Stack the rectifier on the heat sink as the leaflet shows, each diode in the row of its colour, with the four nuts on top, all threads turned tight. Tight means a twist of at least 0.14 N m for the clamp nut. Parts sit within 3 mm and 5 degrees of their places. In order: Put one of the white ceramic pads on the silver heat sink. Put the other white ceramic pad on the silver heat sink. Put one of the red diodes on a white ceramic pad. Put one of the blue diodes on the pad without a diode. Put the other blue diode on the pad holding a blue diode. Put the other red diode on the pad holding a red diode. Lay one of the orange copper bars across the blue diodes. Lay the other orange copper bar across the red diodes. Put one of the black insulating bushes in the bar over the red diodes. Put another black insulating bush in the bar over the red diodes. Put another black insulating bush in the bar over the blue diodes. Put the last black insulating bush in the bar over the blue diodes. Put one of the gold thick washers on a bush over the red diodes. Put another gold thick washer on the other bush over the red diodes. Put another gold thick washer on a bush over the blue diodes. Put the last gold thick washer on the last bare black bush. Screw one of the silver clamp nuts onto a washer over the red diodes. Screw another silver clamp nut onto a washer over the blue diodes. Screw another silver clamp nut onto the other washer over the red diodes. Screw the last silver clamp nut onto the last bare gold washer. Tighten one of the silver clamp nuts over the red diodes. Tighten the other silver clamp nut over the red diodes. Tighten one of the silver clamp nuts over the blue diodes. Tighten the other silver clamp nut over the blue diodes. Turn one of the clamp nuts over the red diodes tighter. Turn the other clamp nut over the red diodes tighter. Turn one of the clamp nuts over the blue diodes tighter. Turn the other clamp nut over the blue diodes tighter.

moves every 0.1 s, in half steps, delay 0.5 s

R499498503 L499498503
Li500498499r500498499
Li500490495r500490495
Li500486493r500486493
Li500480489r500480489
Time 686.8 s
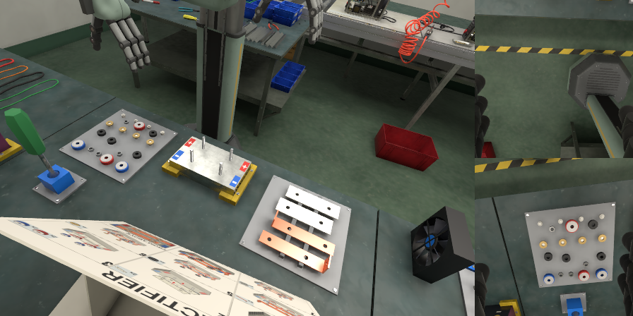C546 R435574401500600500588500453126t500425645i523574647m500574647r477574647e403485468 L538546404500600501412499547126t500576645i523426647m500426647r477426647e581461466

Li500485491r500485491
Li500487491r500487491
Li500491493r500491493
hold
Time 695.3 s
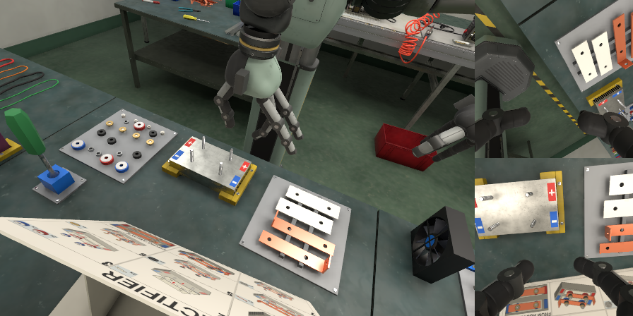C546 R515574339500600500590500456039t500471645i523603629m500528647r477603629e481485405 L609583341452587509424464447041t500530629i523398629m500471631r477398629e683514398

L433518496509488481500e442494431
L443516498508490479500e439486435
L454512494504490479500e442478442
L466508491499488477500e445474452
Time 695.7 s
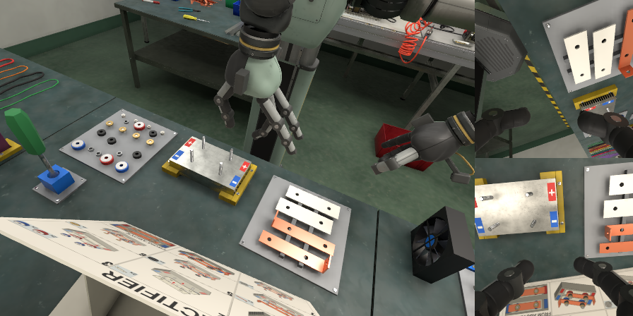C546 R515574339500600500590500456039t500471645i523603629m500528647r477603629e481485405 L591593340451586518431475432041t500530629i523398629m500471631r477398629e676525383

L473504488496488476500e446468456
L482500484494488476500e445460463
L489496479492486477500e450458469
L495494478491486478500e452460475
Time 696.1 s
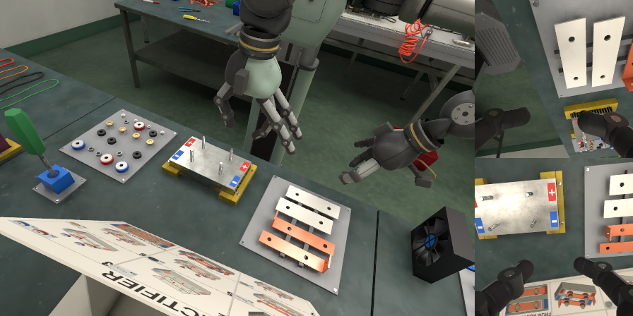C546 R515574339500600500590500456039t500471645i523603629m500528647r477603629e481485405 L578598339460589522435489425041t500530629i523398629m500471631r477398629e664525368

L499492478489488481500e457458481
L503488477488488481500e459458485
L506486478488490483500e467470488
L507488482490492487500e468470492
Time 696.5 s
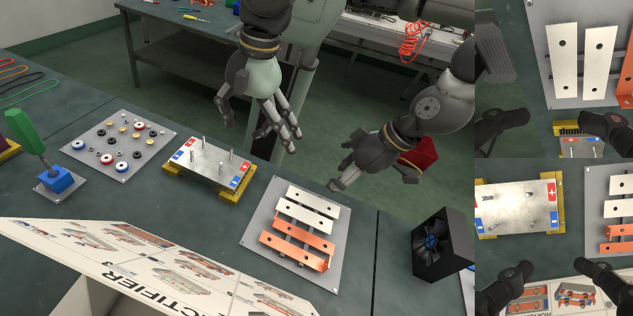C546 R515574339500600500590500456039t500471645i523603629m500528647r477603629e481485405 L572600336476596518441500419041t500530629i523398629m500471631r477398629e652518359

L506488484491492489500e473474494
L505488487492492492500e481484495
L504492494495496493500e485488496
L504496498e488492497
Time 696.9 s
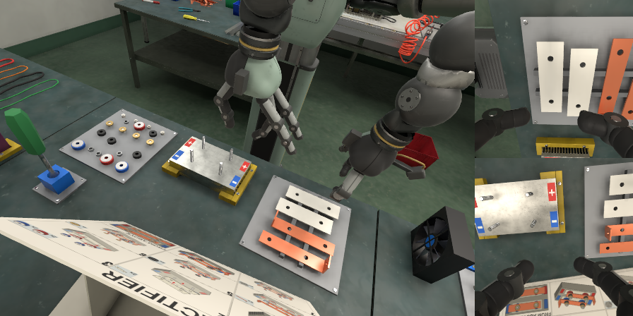C546 R515574339500600500590500456039t500471645i523603629m500528647r477603629e481485405 L572599330490599508450502413041t500530629i523398629m500471631r477398629e643508355

hold
hold
L497498503
R489502509500494500500 L495508509
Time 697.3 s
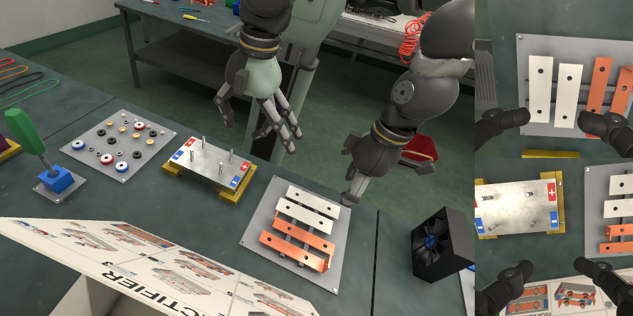C546 R515574339500600500590500456039t500471645i523603629m500528647r477603629e481485405 L573597325498600501456500410041t500530629i523398629m500471631r477398629e639503354

R474506515500488500500 L491524515
R454512524500478500500 L485548526
R434518533500468500500 L480570535
R419524539499462498500 L479578537
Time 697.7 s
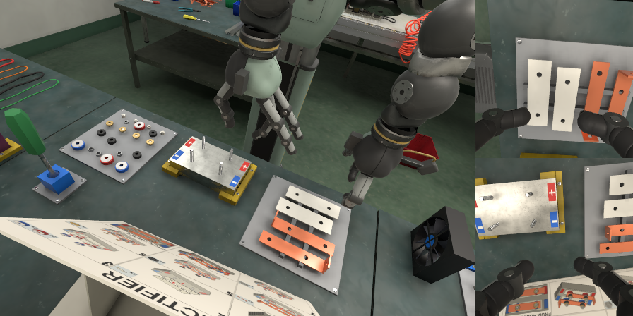C546 R515574339500600500590500456039t500471645i523603629m500528647r477603629e481485405 L574596324500600500456500410041t500530629i523398629m500471631r477398629e638502354

R413526541499458498500e432492534 L479574537
R410526543500454500500 L484556529
R412524544500456500500 L490530517
R412526544500456500500 L496514511
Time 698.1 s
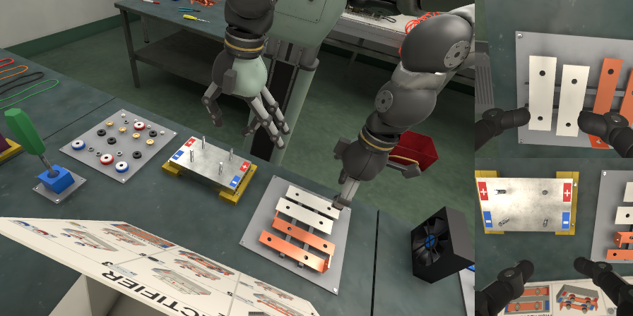C546 R508576343499600500595501468039t500471645i523603629m500528647r477603629e475484407 L572605328500600500456500410041t500530629i523398629m500471631r477398629e636504352

R412528544500456500500
R410528543500456500500e437520536
R411526542500456500500e433534537
R408528544500454500500e433538542 Le493494499
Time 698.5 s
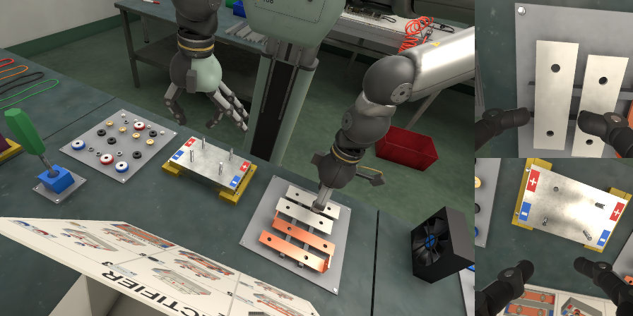C546 R489582351500600500600500501039t500471645i523603629m500528647r477603629e460482415 L568619334500600500456500410041t500530629i523398629m500471631r477398629e632512349

R411526542500456500500e436544543
R411526542500456500500e443540544
R411528542501456502500e451538543
R411526542501456502500e458530544
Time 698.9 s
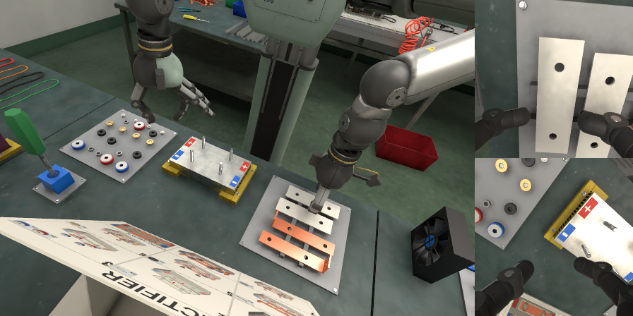C546 R469588360500600500594500534039t500471645i523603629m500528647r477603629e445484424 L568620335500600500456500410041t500530629i523398629m500471631r477398629e631513349

R413526541500456500500e462534543
R419524539498458501500e466530543
R430522534500464500500e477522532
R448514527500474500500
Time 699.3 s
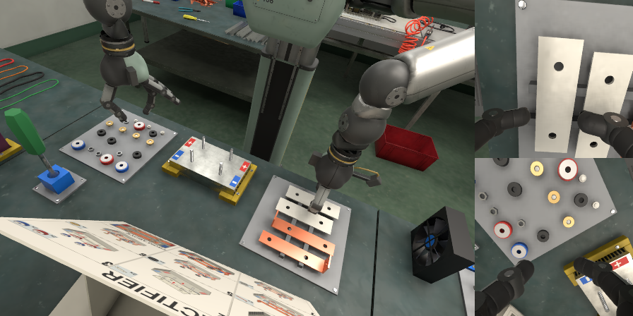C546 R449595369501600500577499564039t500471645i523603629m500528647r477603629e431492434 L567620335500600500456500410041t500530629i523398629m500471631r477398629e631512349

R470508517500484500500
R488502507499492503500e496510502
hold
R501498502
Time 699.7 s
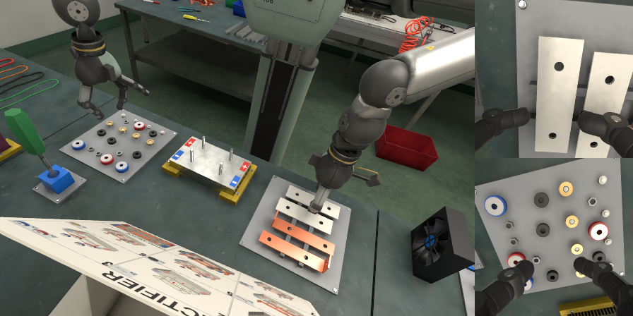C546 R433600377501600500556500583039t500471645i523603629m500528647r477603629e421499445 L567620335500600500456500410041t500530629i523398629m500471631r477398629e631512349

hold
hold
hold
R503498501 L503498501
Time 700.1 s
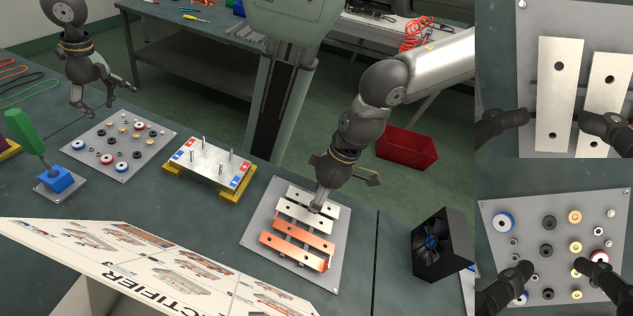C546 R424603381500600500543500590039t500471645i523603629m500528647r477603629e419501449 L567620335500600500456500410041t500530629i523398629m500471631r477398629e631512349

L502498499
R503498501
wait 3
L501504502
L502508504
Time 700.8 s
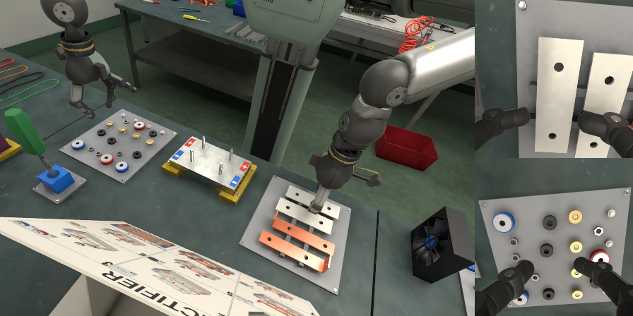C546 R425603381500600500544500590039t500471645i523603629m500528647r477603629e419502449 L567620335500600500456500410041t500530629i523398629m500471631r477398629e631512349

L502508504
L501508502
L501510502
L501510502
L501508502
